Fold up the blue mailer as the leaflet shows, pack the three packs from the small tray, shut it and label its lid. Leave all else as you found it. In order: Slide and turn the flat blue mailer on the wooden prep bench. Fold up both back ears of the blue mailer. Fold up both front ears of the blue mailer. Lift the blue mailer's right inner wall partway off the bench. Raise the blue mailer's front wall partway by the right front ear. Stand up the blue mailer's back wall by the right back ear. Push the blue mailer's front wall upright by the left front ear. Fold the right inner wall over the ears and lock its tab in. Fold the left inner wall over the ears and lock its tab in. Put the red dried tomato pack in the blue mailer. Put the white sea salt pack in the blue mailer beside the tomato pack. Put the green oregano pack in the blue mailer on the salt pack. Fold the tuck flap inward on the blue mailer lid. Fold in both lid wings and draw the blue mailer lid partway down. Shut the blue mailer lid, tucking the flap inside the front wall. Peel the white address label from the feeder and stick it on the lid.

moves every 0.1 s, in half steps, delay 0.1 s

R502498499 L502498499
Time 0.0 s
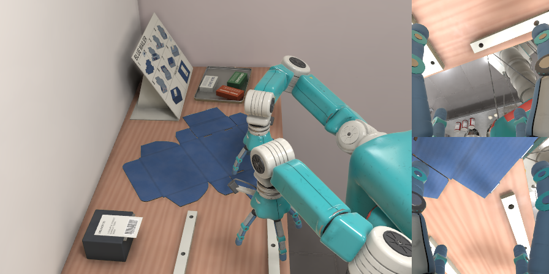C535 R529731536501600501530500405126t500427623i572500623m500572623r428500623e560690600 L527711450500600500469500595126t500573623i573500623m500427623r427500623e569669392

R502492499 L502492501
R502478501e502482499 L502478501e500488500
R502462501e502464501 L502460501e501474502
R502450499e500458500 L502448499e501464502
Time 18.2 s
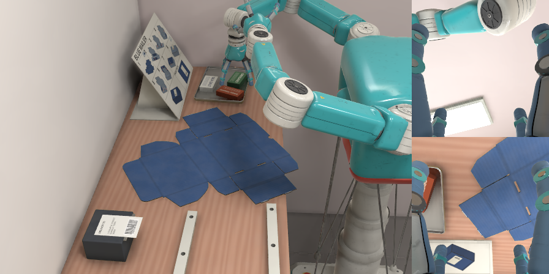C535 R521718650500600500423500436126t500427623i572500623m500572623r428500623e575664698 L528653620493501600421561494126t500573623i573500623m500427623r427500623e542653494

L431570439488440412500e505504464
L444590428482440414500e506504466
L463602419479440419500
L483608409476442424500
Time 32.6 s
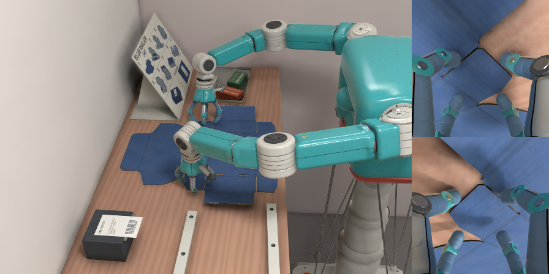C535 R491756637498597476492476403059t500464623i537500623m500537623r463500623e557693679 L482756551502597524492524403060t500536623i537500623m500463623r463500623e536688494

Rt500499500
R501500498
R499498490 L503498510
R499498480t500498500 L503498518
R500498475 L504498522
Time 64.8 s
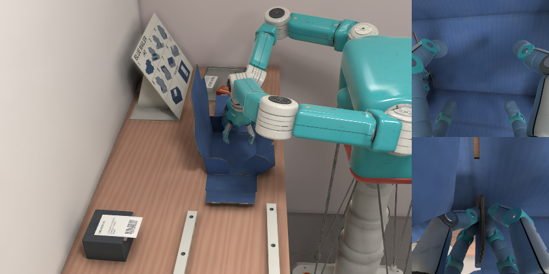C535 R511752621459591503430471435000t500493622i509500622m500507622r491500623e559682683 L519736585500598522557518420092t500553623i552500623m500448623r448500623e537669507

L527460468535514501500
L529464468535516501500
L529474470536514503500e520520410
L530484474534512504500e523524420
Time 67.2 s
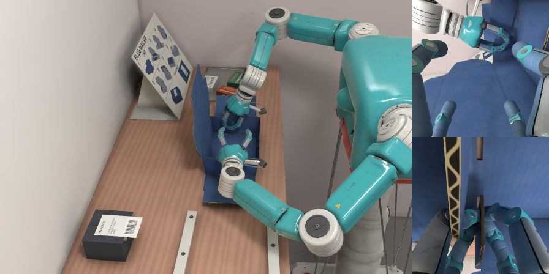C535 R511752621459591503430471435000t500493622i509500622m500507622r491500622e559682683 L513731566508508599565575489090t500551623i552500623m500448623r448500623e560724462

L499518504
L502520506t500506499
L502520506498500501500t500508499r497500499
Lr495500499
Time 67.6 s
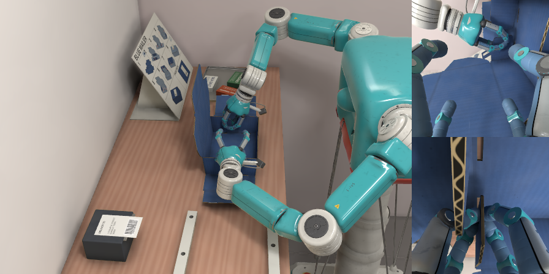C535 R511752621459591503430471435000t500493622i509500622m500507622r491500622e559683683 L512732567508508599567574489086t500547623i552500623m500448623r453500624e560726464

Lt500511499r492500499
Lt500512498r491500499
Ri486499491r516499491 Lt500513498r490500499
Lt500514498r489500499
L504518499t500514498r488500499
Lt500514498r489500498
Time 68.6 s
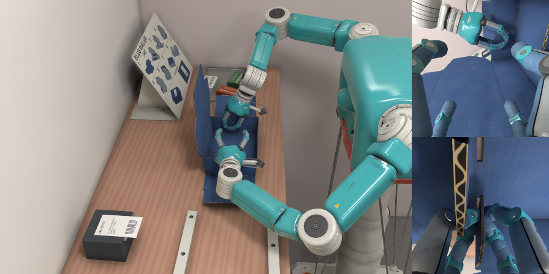C535 R511752621459591503430471435001t500493623i509500622m500507622r491500623e559682683 L511732567508508599566574489090t500551623i552500623m500448623r447500623e560726464

R496476501t500498500i502500500m500502500r498500500
Rt500498500i503500500m500503500r497500500 Lr492500499
Rt500497500i504500500m500503500r496500500 Lt500513497
Rt500495500i505500500m500505500r494500500 Lr493500499
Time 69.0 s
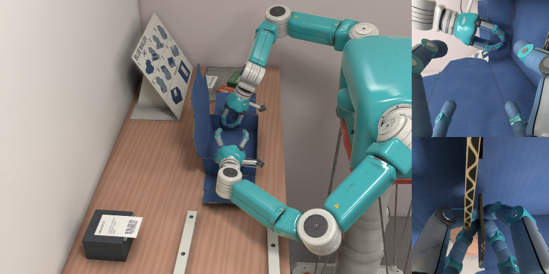C535 R511749622460592504428471436006t500490623i512500623m500510623r489500623e559681683 L511732566508508599566574489092t500553623i552500623m500448623r446500623e560726464

Rt500495499i503500500
R500496500t500498499i500500501m500502500r499500500 Lt500514497r494500499
R500468500502500501500t500491500i508500500m500509500r492500500
R499428502m500509500r492500500 Lr495500499
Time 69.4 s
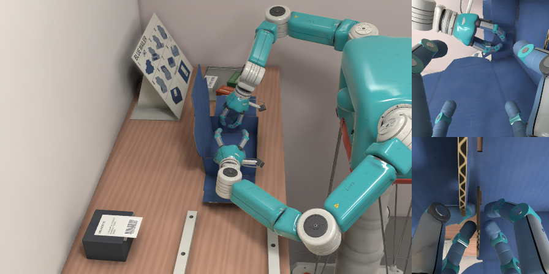C535 R510749622460592504428472436015t500485623i515500623m500514623r484500623e560681683 L511732567508508599566574489092t500553623i552500623m500448623r446500623e560726464

R504422514495500495500t500493501
R510448532486498487500t500497500i504500500
R514470546479496481500
R517482549476496479500 Lr495500499
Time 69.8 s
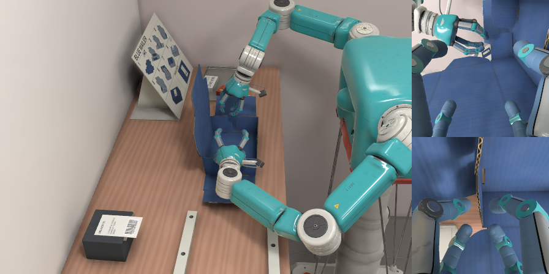C535 R512735626466594498427472437032t500477623i523500623m500523623r477500623e566674691 L511732566508508599566574489092t500553623i552500623m500448623r446500623e560726464

R517484551474494478500e548494552
R517486551474494478500e547502548 Lr495500499
R517486551474496478500e541508539
R518490553475496475500e538510534 Lr496500499
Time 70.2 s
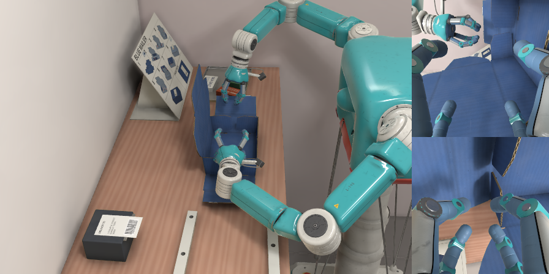C535 R516732637482596478425472440033t500476623i524500623m500523623r477500623e576674702 L511732567508508599566574489092t500553623i552500623m500448623r447500623e560726464

R517492560476496479500
R515500566478496485500 Lt500514497
R514512579480496493500
R511524590483498498500
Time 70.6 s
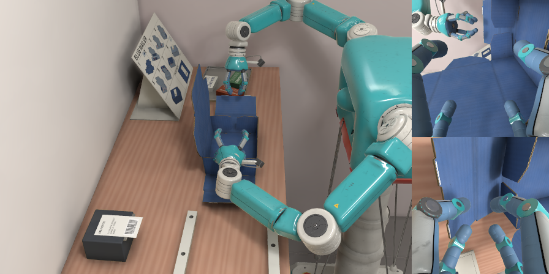C535 R520732650495592461423472443033t500476623i524500623m500523623r477500623e585677709 L511732567508508599566574489092t500553623i552500623m500448623r447500623e560726464

R509536574486500502500
R504548540490500503500
R500558515494500502500 Lt500515497
R501562502496500499500e496524499
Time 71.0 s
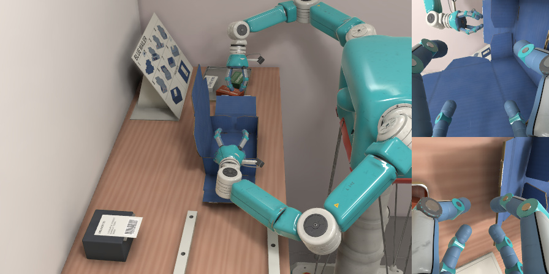C535 R521739663495588453423466446033t500476623i524500623m500523623r477500623e591681713 L511732567508508599566574489092t500553623i552500623m500448623r447500623e560726464

R501546498
R499516498498500501500
hold
R500498500
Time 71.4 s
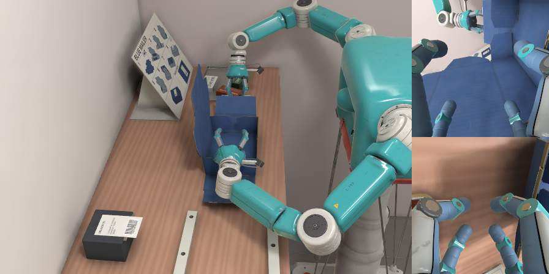C535 R521749663495587450423465446033t500476623i524500623m500523623r477500623e590685712 L511732567508508599566574489092t500553623i552500623m500448623r447500623e560726464

Rt500498500i502500500m500503500r498500500
R499480482504500501500t500489500i511500500m500511500r489500500
R497454455508500500500t500487500i513500500m500513500r487500500
R494442437510500499500
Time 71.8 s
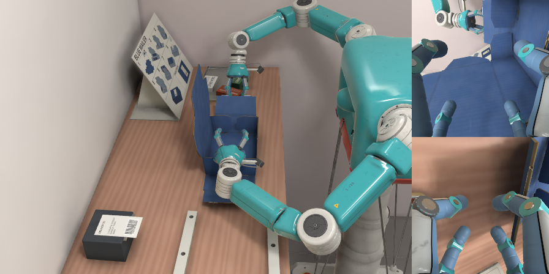C535 R521746660495588452423466446045t500470623i529500623m500529623r471500623e590684712 L511732567508508599566574489092t500553623i552500623m500448623r447500623e560726464

R494446429512500499500m500508500
R493456425514500496500
R492466420514500496500m500504500
R491480418e451484461
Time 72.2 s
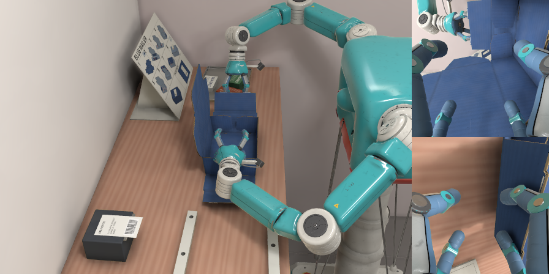C535 R519735643496592462423473443061t500463623i537500623m500538623r463500623e580679705 L511732567508508599566574489092t500553623i552500623m500448623r447500623e560726464

R492492421
R494502429494500502500m500502501
R495508439488500503500m500501501
R495514450490500501500
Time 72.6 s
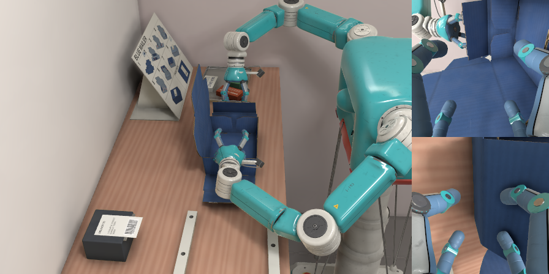C535 R518735628495591459423470444062t500463623i537500623m500539623r463500623e572679699 L511732566508508599566574489092t500553623i552500623m500448623r447500623e560726464

R495518458
R495522466m500500501 L506520500499502498500r495500500
R497526474502500499500 L504518501499502496500
R500530484512500499500 L502516501499504496500
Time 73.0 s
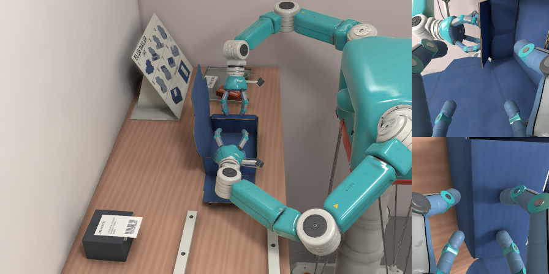C535 R517739620495590457423469444060t500463623i536500623m500537623r463500623e568682695 L511732567508508599567573488094t500555623i552500623m500448623r447500624e559726465

R499528490524500498500 L501514502499504496500
R498518494524500496500i501500501m500501500
L502512501t500508498r494500499
Rm500499499 Lt500506498
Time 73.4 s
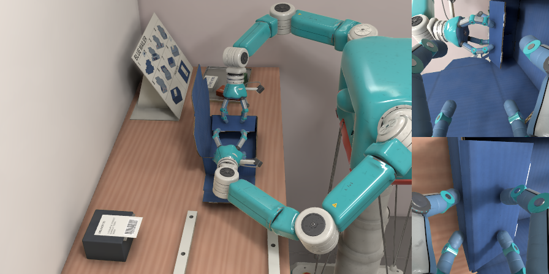C535 R517743619497595469422478441061t500463623i537500623m500538624r463500623e564681690 L510732566510508599568572487099t500559622i552500623m500448623r448500624e558726465

Lt500505499
R501502502 Lt500504499r494500498
Lt500503499
R500510500512498499500 Lt500501500
R499520498524498498500i499500500 Lt500501500
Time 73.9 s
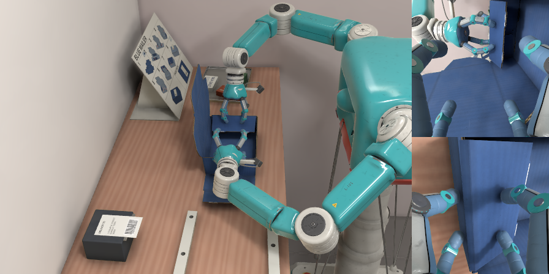C535 R517743619497595469422478441060t500463623i537500623m500537623r463500623e564681690 L510731567510508599568572487098t500559622i552500623m500448623r448500623e559726465

R499528498528500497500 Lt500500501r493500499
R500532500526500497500 Lt500500501
R501538502520500499500 Lt500499500r492500499
R499540502516500500500e485508475
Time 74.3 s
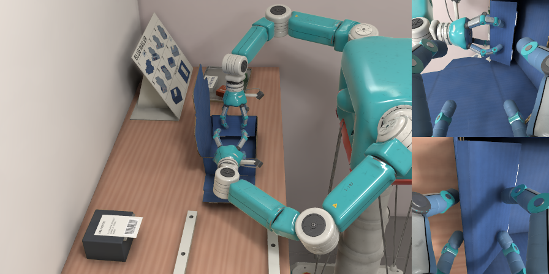C535 R517748619499599486422490438060t500463623i537500623m500537623r463500623e559681683 L511732567510508599568572487095t500556623i552500623m500448623r449500623e559726465

R499528502510500499500e492504486 Lr491500499
R499510502 Lt500500499
R501502502i498500500 Lt500499500
hold
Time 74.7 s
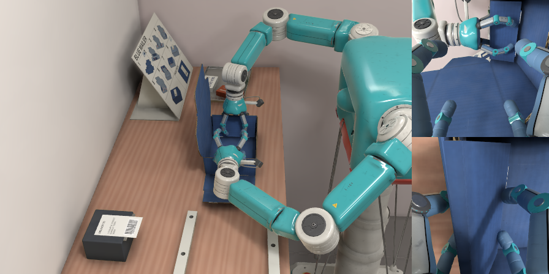C535 R517754619499600493422495437060t500463623i538500623m500537623r463500623e557682679 L511732567510508599568573487093t500554623i552500623m500448623r448500623e559726465

Rm500499500
Rt500501500m500500501r501500500
R499498504492500502500t500510500i499500500r510500500 Lr491500498
R501496510480500503500t500512500i499500500r512500500
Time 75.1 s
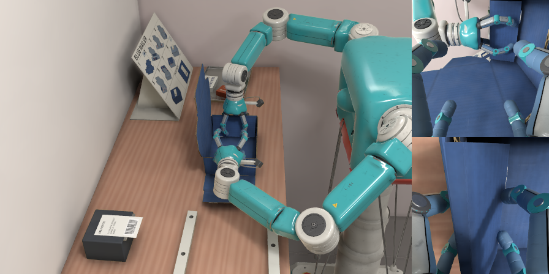C535 R517754619499600493422495437060t500464623i537500623m500537623r464500623e558682681 L511732567510508599567573487092t500553623i552500623m500448623r448500623e559726465

R502496514474500503500t500512500i499500500r512500500
R501496512472500503500t500497500i499500500m500500499r512500500
R501496512472500503500m500499499r512500500
R501496512474500503500t500503499i496500499m500496499r504500499
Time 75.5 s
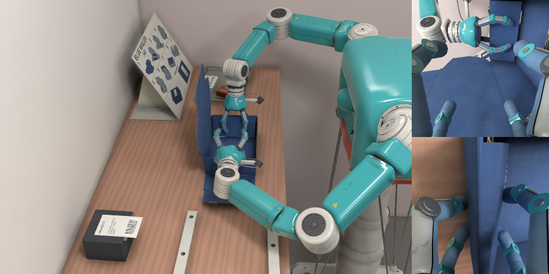C535 R517754621497597476422483439051t500474623i538500624m500538624r475500623e562685688 L511732567510508599567573487092t500553623i552500623m500448623r448500623e559726465

R501498510482500503500t500519494i477500493m500477493r518500490
R499498504492500500500t500530486i462500483m500462483r530500478
Rt500528483i459500477m500459477r533500473
Rt500518489 Lr490500498
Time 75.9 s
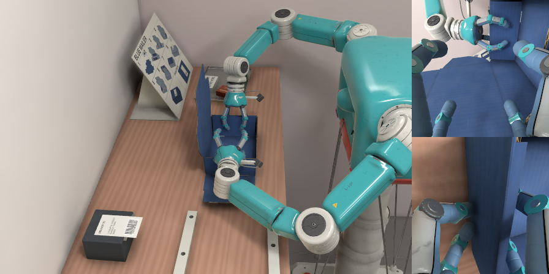C535 R517754622496593463422474442031t500486619i530500622m500530621r483500621e567688693 L511732567510508599568573487092t500553623i552500623m500448623r448500623e559726465

Ri464500479m500464479
Ri468500481m500468481r531500475
Rt500510494i479500488m500479489r526500480
hold
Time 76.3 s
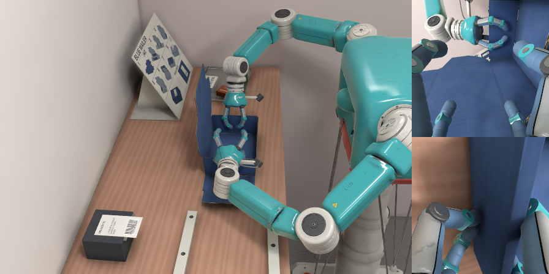C535 R517754622496593464422475442013t500492616i519500618m500519618r489500618e566688693 L511732567510508599567573487092t500553623i552500623m500448623r447500623e559726465

R499500498t500506496i485500493m500486493r518500488
R499510498494500502500t500501499i496500498m500496498r505500497
R500518500490500503500t500499500i501500500m500501500r499500500
R501528502490498501500m500501499
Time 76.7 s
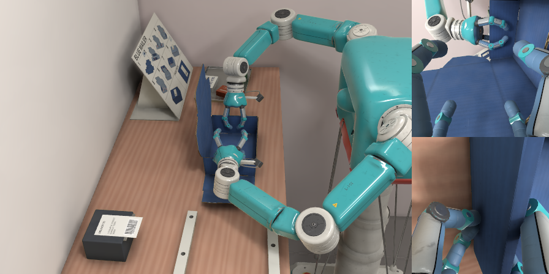C535 R517754623495593463422473443014t500492616i520500619m500520619r489500618e567689694 L511732567510508599567573487092t500553623i552500623m500448623r447500623e559726465

R501534504494498500500
R503530503496500499500 Lr493500499
R503526503499500498500i496500499m500497499
R502516501503498497500i494500498r500500501
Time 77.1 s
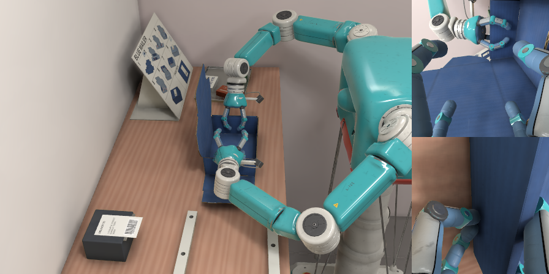C535 R517755622494591459423470444018t500491616i524500620m500522619r488500617e568690695 L511732566510508599567573487091t500552623i552500623m500448623r446500623e559726466

R502506499508498498500m500496499e494490493
R503496497510500497500i494500498m500496499 L501510502r493500499
R503488497508500498500i494500498m500496499 Lt500502500
R501488498504500499500m500496499 Lr493500498
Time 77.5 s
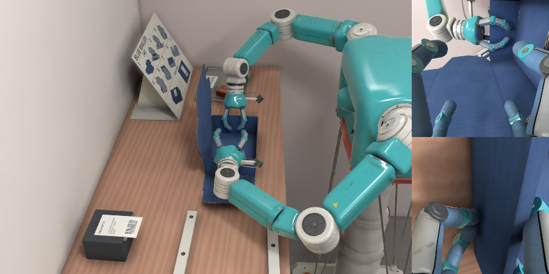C535 R517755622496594466422475442017t500490616i521500619m500521618r487500618e566687693 L511732567510508599568573487091t500552623i552500623m500448623r448500624e559726466

hold
Rt500501499
Lt500503500
R499498498504500499500t500494500i501500500m500503500r494500500 L502502499493502498500t500495500i494500500m500506500r503500500
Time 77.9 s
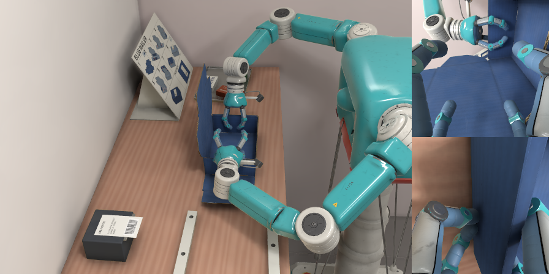C535 R517754622496594467422476442016t500490616i520500618m500520618r487500619e566687692 L511732567510508599568573487091t500552623i552500623m500448623r449500623e559726466

R501498496516500498500t500476504i516500503m500517503r477500503 L500480492482502501500t500489500i488500500m500512500r512500500
R500498494528500497500t500461505i531500504m500532504r464500503 L499464480469502502500t500489500i488500500m500512500r512500500
R502496491532500498500t500471505m500525504r473500503 L497476464466500503500t500492500i488500500m500512500r512500500
R502498493530502496500t500486502i514500501m500513501 L497502447466500503500t500491500i488500500m500512500r512500500
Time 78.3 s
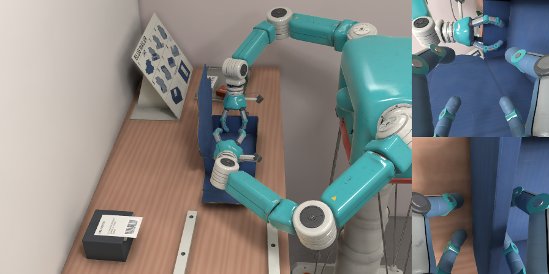C535 R517754621498599483422488438074t500456622i544500623m500544623r458500622e561683686 L510728562510527596567569473068t500541623i540500623m500460623r460500623e556713460

R500498494518502497500t500497501i503500500m500502500r495500501 L495516441466500505500t500488500i488500500m500512500r512500500
R500500494510500499500 L493520442464500505500t500488500i488500500m500512500r512500500e501444473
R503500495506500500500 L495520441464500503500t500494499i496500499m500504499r504500499e500444477
R502500493506500498500 L495518439466500503500t500485495i479500492m500522492r521500492
